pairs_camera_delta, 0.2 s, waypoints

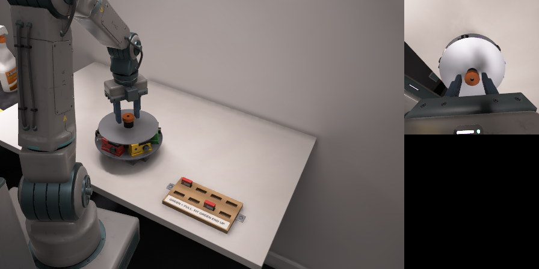R -220 -55 1054, -8 79 61, 83 -29 49, 47. Camera 759, 8 -79 -61

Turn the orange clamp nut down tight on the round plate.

position x=+1 y=+0 z=+1 rotation rx=+2.4 ry=-23.7 rz=-18.2
